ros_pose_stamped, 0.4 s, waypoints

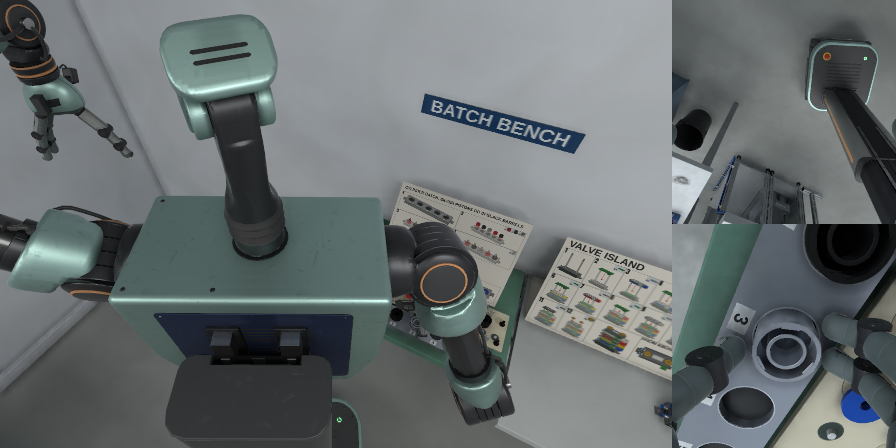R 283 -351 838, 1 0 -100, 100 4 1, 45, tips 0 -32 145, 12 30 146, -12 31 146. L 339 392 1446, 0 0 -100, 0 -100 0, 126, tips 0 75 145, 12 -74 147, -12 -74 147. Base. Camera -235 -92 1882, 66 0 -75, 0 -100 1
right_pose: {position: {x: 0.2827, y: -0.3510, z: 0.8384}, orientation: {x: 0.693, y: 0.721, z: 0.005, w: 0.003}}
right_gripper: {position: 0.0449}
right_thumb: {thumb_x: 0.0000, thumb_y: -0.0315, thumb_z: 0.1449}
right_index: {index_x: 0.0115, index_y: 0.0302, index_z: 0.1463}
right_middle: {middle_x: -0.0115, middle_y: 0.0306, middle_z: 0.1464}
left_pose: {position: {x: 0.3385, y: 0.3919, z: 1.4460}, orientation: {x: 1.000, y: 0.000, z: -0.001, w: 0.001}}
left_gripper: {position: 0.1261}
left_thumb: {thumb_x: 0.0000, thumb_y: 0.0752, thumb_z: 0.1454}
left_index: {index_x: 0.0115, index_y: -0.0741, index_z: 0.1465}
left_middle: {middle_x: -0.0115, middle_y: -0.0741, middle_z: 0.1465}
base: {forward: 0.0000, left: 0.0000, turn_left: 0.000}

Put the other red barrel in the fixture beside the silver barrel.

right_pose: {position: {x: 0.2825, y: -0.3510, z: 0.8438}, orientation: {x: 0.693, y: 0.721, z: 0.005, w: 0.003}}
right_gripper: {position: 0.0499}
right_thumb: {thumb_x: 0.0000, thumb_y: -0.0345, thumb_z: 0.1449}
right_index: {index_x: 0.0115, index_y: 0.0328, index_z: 0.1462}
right_middle: {middle_x: -0.0115, middle_y: 0.0328, middle_z: 0.1463}
left_pose: {position: {x: 0.3384, y: 0.3919, z: 1.4460}, orientation: {x: 1.000, y: 0.000, z: 0.000, w: 0.001}}
base: {forward: 0.0000, left: 0.0001, turn_left: 0.000}
